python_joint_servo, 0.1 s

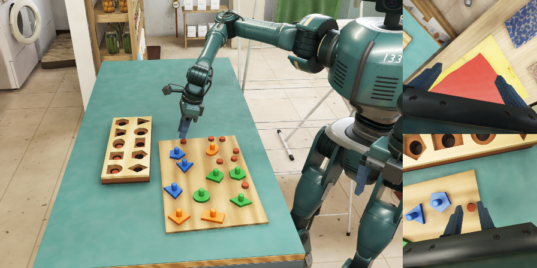R joints 103 84 -119 114 -111 69 70, 405 -444 55, 21 -17 -96, -58 -82 1, 30. L joints 104 49 -88 94 -80 101 -134, 479 254 240, 0 0 -100, 0 100 0, 110. Torso joints 439. Base. Camera 1133 421 755, -58 -62 -53, -73 69 0
right.servo_j([1.799, 1.469, -2.078, 1.982, -1.935, 1.212, 1.216])
right.gripper.move(0.030)
left.servo_j([1.809, 0.861, -1.543, 1.642, -1.398, 1.765, -2.339])
left.gripper.move(0.110)
torso.move(0.439)
base.move(0.000, 0.000, 0.000)

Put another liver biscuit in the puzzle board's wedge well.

right.servo_j([1.776, 1.469, -2.087, 1.982, -1.942, 1.185, 1.219])
